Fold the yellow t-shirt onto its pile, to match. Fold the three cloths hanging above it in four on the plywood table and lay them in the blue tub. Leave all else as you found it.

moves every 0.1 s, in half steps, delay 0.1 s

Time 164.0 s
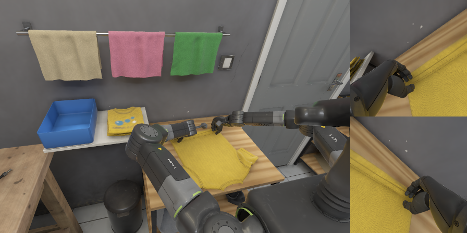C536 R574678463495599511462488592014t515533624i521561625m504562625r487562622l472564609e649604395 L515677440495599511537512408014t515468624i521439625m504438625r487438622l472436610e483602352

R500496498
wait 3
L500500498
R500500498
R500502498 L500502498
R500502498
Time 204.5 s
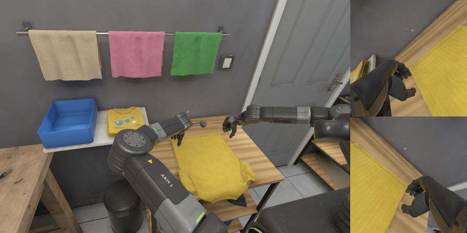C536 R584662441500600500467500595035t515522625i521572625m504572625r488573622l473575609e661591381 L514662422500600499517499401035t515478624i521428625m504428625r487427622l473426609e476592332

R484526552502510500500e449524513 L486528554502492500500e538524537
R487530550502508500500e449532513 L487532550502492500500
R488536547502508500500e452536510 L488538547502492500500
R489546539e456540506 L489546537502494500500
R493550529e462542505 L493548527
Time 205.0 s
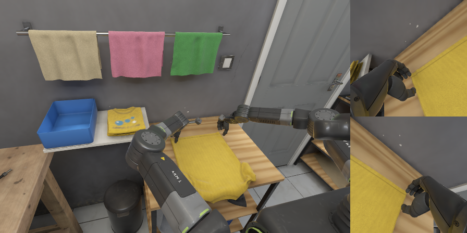C536 R580672456500600501475499597035t515522625i521572625m504572625r488573622l473575609e646600384 L510673437501600500524500403035t515478624i521428625m504428625r487427622l473426609e487601343

R497546516502502500500 L496544513
R499534506 L499532506
R500516500 L500516500
L500504498
hold
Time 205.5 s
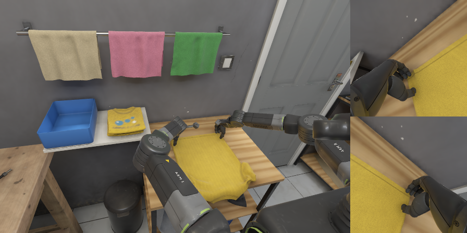C536 R580680459500600501476499597035t515522625i521572625m504572625r488573622l473575609e643606385 L509680440500600501525500403036t515478624i521428625m504428625r487427622l473426609e490606345

hold
Li501500501
hold
L500500498
R500500498 L500502498
L500504498
R500502500
L501504496t499499500i500499500
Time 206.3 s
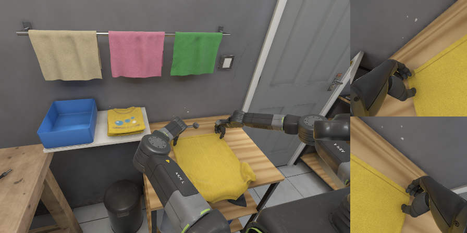C536 R580680458500600501476499597035t515522625i521572625m504572625r488573622l473575609e643606385 L509680440500600501525501403035t515479624i521429626m504428625r487427622l473426609e490607345

hold
hold
L498504498
R500500502 L498504502t500499500
R499500508 L497502506
R496500511 L496502509i499498500
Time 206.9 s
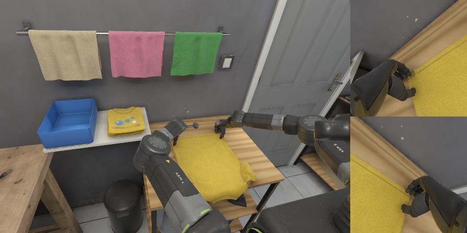C536 R579680459500600501476499597035t515521625i521572625m504572625r488573622l473575609e642607385 L509681440500600501525501403035t515479624i521429625m504428625r487427622l473426609e490607345

R496500513 L496502513
R496500513 L498500514
R498500514 L498500514i500498500
R498500514 L498500514
R498500514t500502499 L498500514
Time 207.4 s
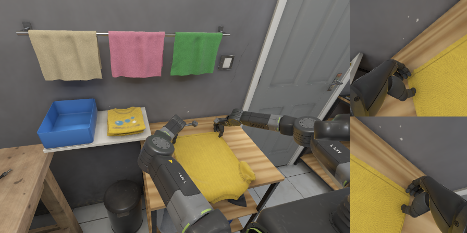C536 R578680463500600501476499597036t515521625i521571625m504572625r488573622l473575609e639609385 L508681444500600500525500403035t515478624i520428625m504428625r487427622l473426609e493609347

R498500514i500501500 L498500514
R498500514 L498500514
R497498516 L498500514i501499500m500501500
R498498512 L498500512i501499501
R497500508 L498500510
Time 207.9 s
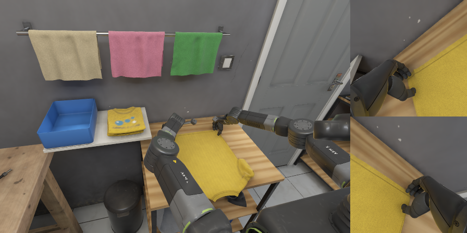C536 R577681467500600501476499597034t515522624i521572625m504572625r488573622l473575609e634612384 L507681448500600500525500403036t515478624i521428625m504428625r487427622l473426609e497611349

R499500504t501500501
R500500502i499500500 L500500500i500499500m500499500
Li500499500
hold
Lt501499499
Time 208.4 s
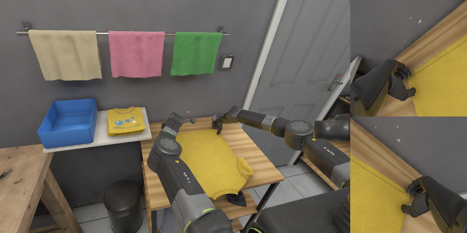C536 R577680468500600501476499597036t515521625i520572625m504572625r488573622l473575609e631613384 L506680449500600501525501403035t515478624i521428626m504428625r487427622l473426609e499613350

Ri501500500 Lt500494500i500505500m500505500r500505500l500505500
Rt500502500 L501502494t500495500
L501502492i500506500r500505500l500505500
L502502490t500496500i500506500m500505500r500505500l500505500
Lt500496500i500506500r500505500l500505500
Rt500502499 L501502492t500496500i500506500m500505500r500505500l500505500
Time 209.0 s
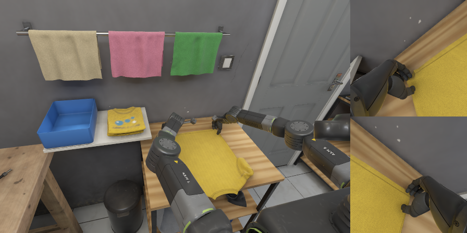C536 R577680468500600501476499597035t515522625i521572625m504572625r488573622l473575609e631613384 L507680449500600501525501403022t515472624i521435626m504435625r487435622l472433609e498612349

L504502491t500496500i500506500m500505500r500505500l500505500
L504504491t500496500i500506500m500505500r500505500l500505500
L504504491t500495500i500507499m500505500r500505500l500506500
L502502490t500495500i500507499m500505500r500505500l500506500
L502502490t500495500i500506500m500505500r500505500l500506500
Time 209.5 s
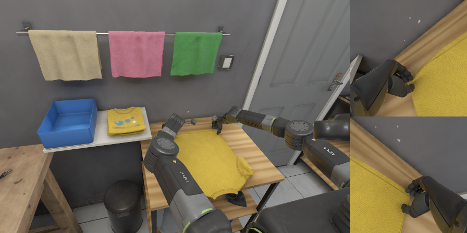C536 R577681468500600501476499597034t515523624i521572625m504572625r488573622l473575609e631613384 L507680447500600501525501403008t515466625i521444626m504442625r487442622l472441609e497611348

L502502490t500495500i500505500m500505500r500505500l500506500
Rt500500501 Lt500494500i499506499m500505500r500506500l500506500
Lt500494500i499507498m500505500r500506500l501505500
L501504494t500492499m500506499r500505500
Lt501491498m500502499
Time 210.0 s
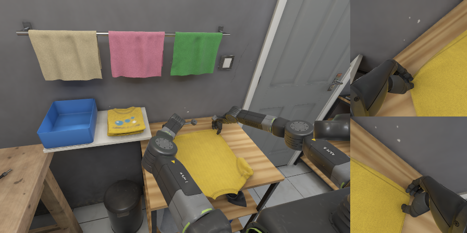C536 R577680468500600501476499597034t515523625i521572625m504572625r488573622l473575609e631613384 L507680446500600501525501403000t514462626i521448626m504448626r487452622l472451610e495611348

Lt503479493i499512496m501506497
Rt500499500 Lt504469486i498518493m501509495
Lt505466484i498520492m501510495
hold
hold
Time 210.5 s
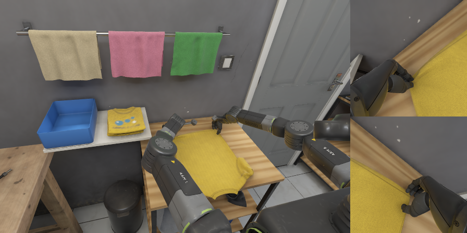C536 R577680469500600501476499597034t515522625i521572625m504572625r488573622l473575609e631613384 L507680446500600501525501403000t514461625i521449626m503449626r487453622l473451610e495611348

Rt500499499 Lm501510495
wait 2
Rt500499500 Lt506466484i499520491
R499490494500498500500t500496501i500503500m500503500r500502500l500502500
R498472487498496500500t500495501i500504500
R494454475498492500500t500497501m500502500
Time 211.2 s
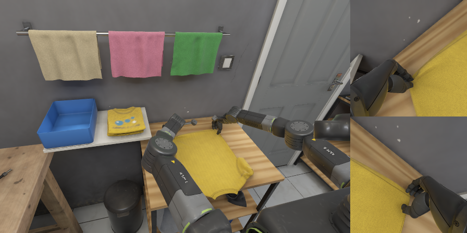C536 R577680468500600501475499597036t515521624i521572625m504572625r488573622l473575609e632613384 L507680446500600501525501403000t513460625i521448626m503449626r487453622l473451610e495611348

R490442455498486500500i500501500
R485444436498482500500t500501500i500499500
R481458423500482502500e549452499
R477470413500482500500
R476478408498484500500
